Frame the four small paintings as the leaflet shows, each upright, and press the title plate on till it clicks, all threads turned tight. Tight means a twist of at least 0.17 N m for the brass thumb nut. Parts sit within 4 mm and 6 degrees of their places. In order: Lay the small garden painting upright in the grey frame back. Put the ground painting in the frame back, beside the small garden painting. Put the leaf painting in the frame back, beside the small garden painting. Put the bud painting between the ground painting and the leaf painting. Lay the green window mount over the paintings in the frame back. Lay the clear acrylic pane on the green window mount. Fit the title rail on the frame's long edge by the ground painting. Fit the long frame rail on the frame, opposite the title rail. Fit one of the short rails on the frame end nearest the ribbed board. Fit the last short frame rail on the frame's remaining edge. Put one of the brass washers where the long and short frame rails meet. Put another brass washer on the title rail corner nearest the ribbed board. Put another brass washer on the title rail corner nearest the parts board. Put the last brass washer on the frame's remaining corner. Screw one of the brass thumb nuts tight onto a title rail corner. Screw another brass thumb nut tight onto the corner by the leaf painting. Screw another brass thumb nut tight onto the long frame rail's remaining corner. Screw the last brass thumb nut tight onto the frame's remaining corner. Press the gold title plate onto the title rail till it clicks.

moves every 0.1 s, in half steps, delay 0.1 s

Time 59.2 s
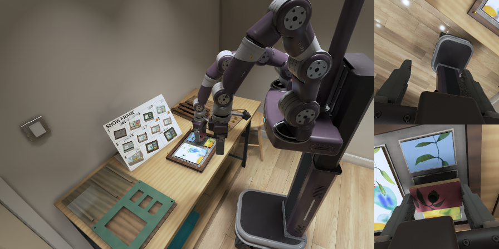C537 R502703487500600500551500586074e539586485 L519638393499600500517500598078e562524394

R502498502
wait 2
R500512500
R500526500
R500526502
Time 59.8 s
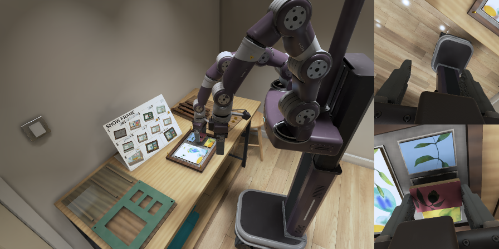C537 R502704487500600500551500586074e538587485 L520638393499600500517500598078e562524394

R502520502
R502516500
R502512500
R502506500
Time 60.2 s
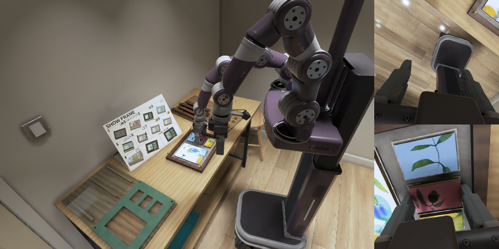C537 R502710487500600500551500586074e538592485 L519638393499600500517500598078e562524394

hold
hold
R502500502500500500511 L502498502500500500472
hold
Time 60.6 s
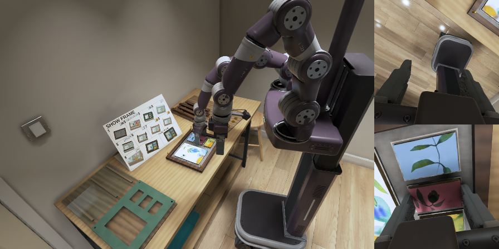C537 R502710487500600500551500586074e538593485 L519638393499600500517500598078e562524394

hold
hold
R502494500
R502478500
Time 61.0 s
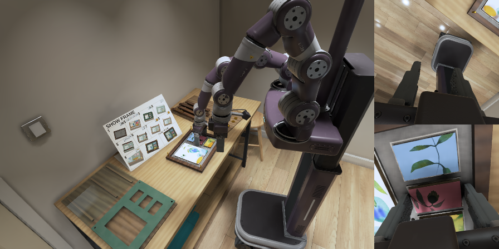C537 R502710487500600500551500586085e538593486 L519638393499600500517500598050e562524394

R502462500500498500500
R503446493500486500500
R504438487500470500500
R505452479502450500500
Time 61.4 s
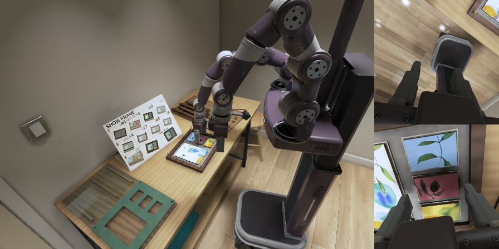C537 R502701486500600500544500590085e539586485 L519638393499600500517500598050e562524394

R506472473502436500500 L502498500
R505488471500432500500
R505494471500430500500
R506498473500434500500
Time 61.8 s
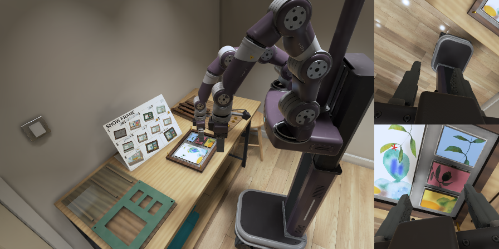C537 R503696481500600500504500600085e540579481 L519638393499600500517500598050e562524394

R506498475500440500500
R507498479500450500500
R505498483500458500500
R502498489500470500500
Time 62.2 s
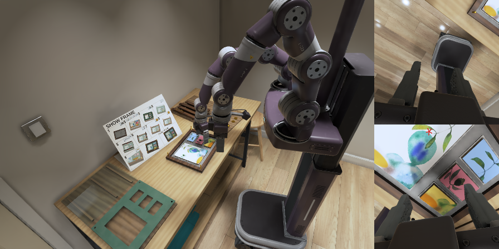C537 R504696474500600500455500589085e541579477 L519638393499600500517500598050e562524394

R501498494500482500500
R503498495500492500500
R504498499
hold
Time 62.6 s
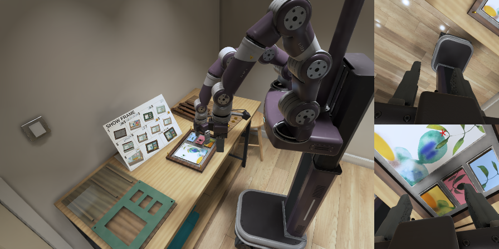C537 R504696473500600500444500583085e541579476 L519638393499600500517500598050e562524394

hold
hold
hold
L502498502
L503498504
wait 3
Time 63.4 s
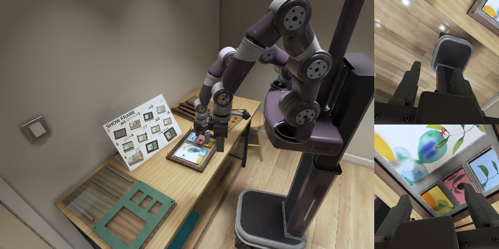C537 R504696473500600500444500583085e541579476 L519638393499600500517500598050e562524394

B501502500
B504509500
B508519500
B513528501
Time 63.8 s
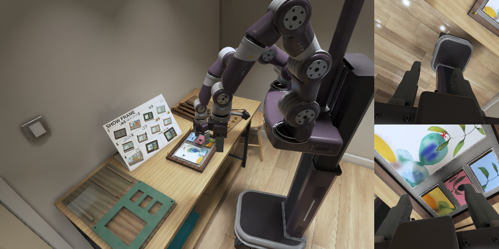C537 R502695472500600500444500583085e539579475 L518637392499600500517500598050e561524392

L496502490 B517537501
B520545501
B522551501
B525555501
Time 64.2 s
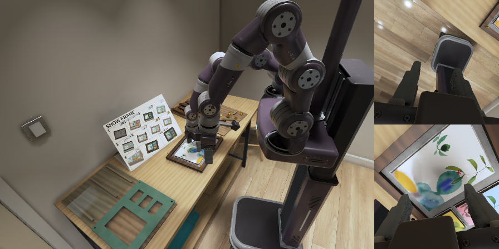C537 R489696456500600500444500583085e528579461 L505638377499600500517500599050e550524379

B526558501
B527560501
B527560501
B526558501
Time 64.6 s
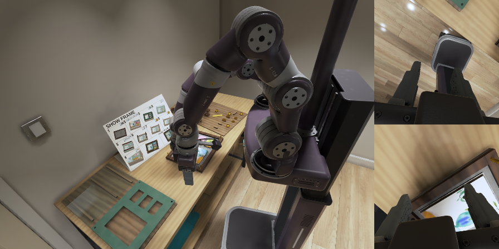C537 R470696434500600500444500583085e510579440 L486638355499600500517500599050e532524358

B524554500
B522549500
B519543501
B516535501
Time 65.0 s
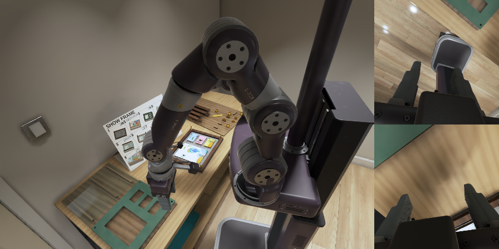C537 R455696416500600501444500583085e492579420 L471638337499600501517500599050e515524338

B512526500
B507517500
B503508500
hold
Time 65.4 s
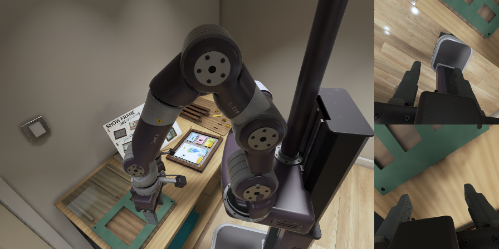C537 R446696406500600501444500583085e484579410 L462638326499600501517500599050e507524328

hold
hold
hold
hold
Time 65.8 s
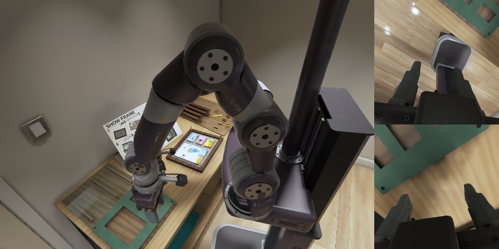C537 R447696406500600500444500583085e483579409 L463637327499600500517500599050e506524327

hold
hold
hold
hold
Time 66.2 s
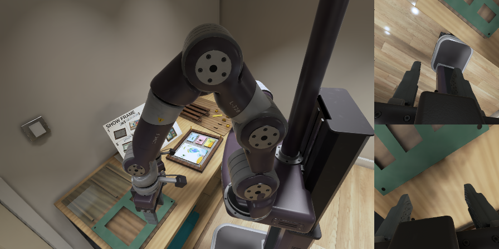C537 R446696406500600500444500583085e483579409 L463638326499600500517500599050e506524327

R501498494500484500465 L488512502500512500500
R500500486500470500500 L470526503500528500500
R497502482500462500500 L452542504500542500500
R497506482500458500500 L440552504500554500500
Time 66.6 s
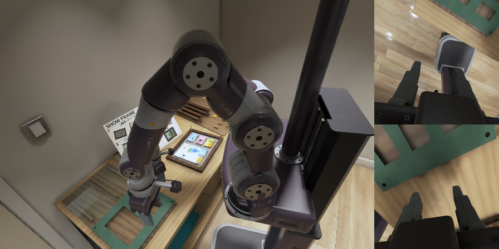C537 R446696404500600500432500573050e483579408 L458642327500600501531500595050e501526327

R500510486500466500500 L432560505498562502500
R501512492500480500500 L428562506498566502500
R502508498500492502500 L428564506500566502500
L428564506500566502500
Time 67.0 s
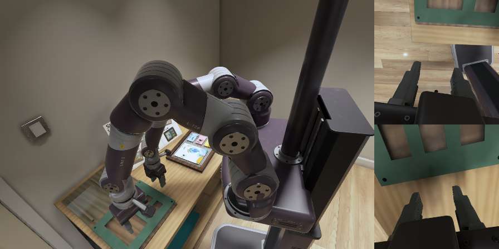C537 R445698401500600500418500557050e483582406 L444654328500600500566499575050e482537328

L426564506498566502500
L426564506498568502500
L426564506501568504500
L424564504501566504500
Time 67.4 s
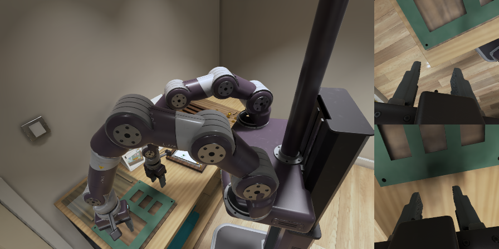C537 R445698401499600501418499557050e483582406 L428669329502600500594498533050e467553328

L426564504498566502500
L426562506499566504500
L428560506501564504500
L434558505501560504500
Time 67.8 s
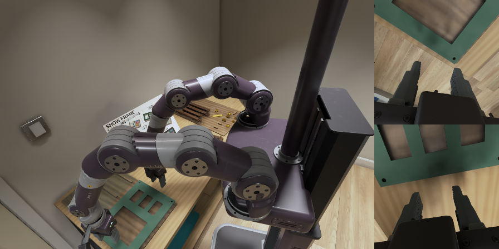C537 R445698401499600501418499557050e483582406 L409686330502600500597499476050e456572329

L446552505499548504500
L460542505499536504500
L478532504500522502500
L490522502500510502500
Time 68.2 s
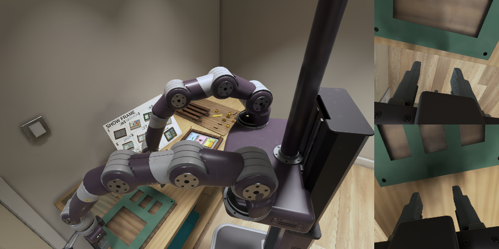C537 R445698401499600501418499557050e483582406 L398697330501600500584499446050e451591330

L498510500
hold
L502498502
hold
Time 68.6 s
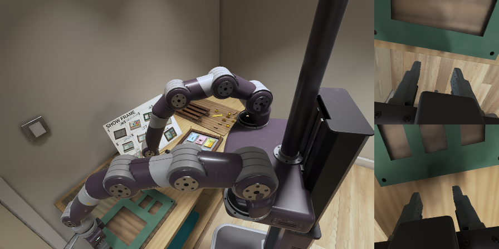C537 R445698401500600501418499557050e483582406 L397699330501600500583500444050e450596330

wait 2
R497516507498498500500 L501514504
R494534511 L497530507
R492542511 L495540509498500502500
R491542510500498500500 L497542507
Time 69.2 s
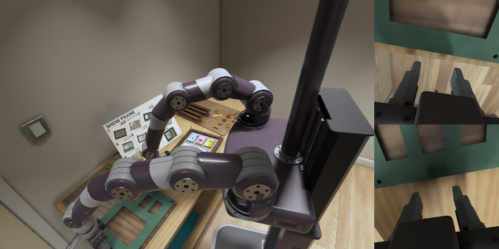C537 R445702402500600500417500556050e482586407 L397703331501600500583500444050e450601330

R497534505 L500534502500498502500
R502522502 L504522499
R504510501 L504510501
hold
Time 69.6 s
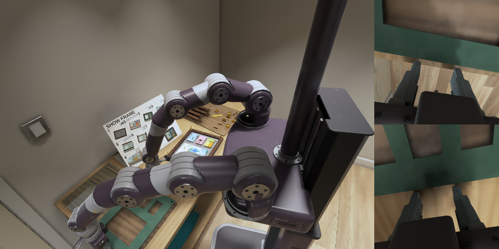C537 R443710403501600500417501555050e481594408 L396711332500600500583500444050e451609330

L502496502
hold
hold
R499498496 L505496503
R497498492 L508496509
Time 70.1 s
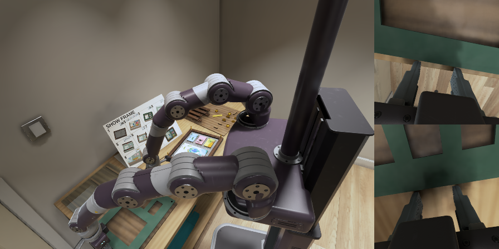C537 R443711404500600500417500555050e481594408 L396712332500600500583500444050e451610331

R497498492 L510498511
R497498492 L510498509
L510498509
hold
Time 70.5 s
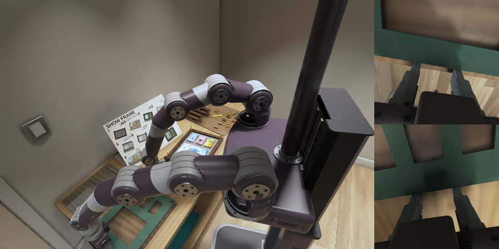C537 R443711402500600500417500556050e481595407 L397711333499600500583501444050e451608331

hold
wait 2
R495498493 L510500511
R494496491 L510496513
R494478491 L512478512
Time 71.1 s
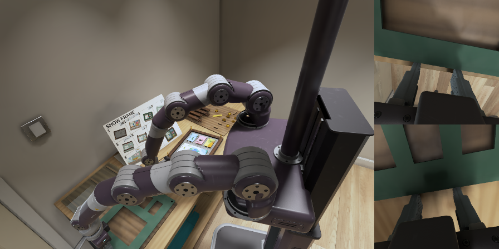C537 R443711402501600501417500556050e480595407 L397711333499600499583501444050e451608332

R495454493496498503500 L514458514
R501432506 L522440525
R512426522 L533434541
R530448546 L552454567
